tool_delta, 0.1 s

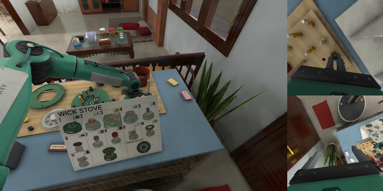R 425 135 255, 0 100 0, -100 0 0, 110. L -55 617 477, 0 100 1, -56 1 -83, 10. Base. Head 0 47. Camera 678, 0 73 68, 100 0 0

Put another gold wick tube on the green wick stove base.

R500500500500500500500 L500500496500500500490 B500500500 E500500
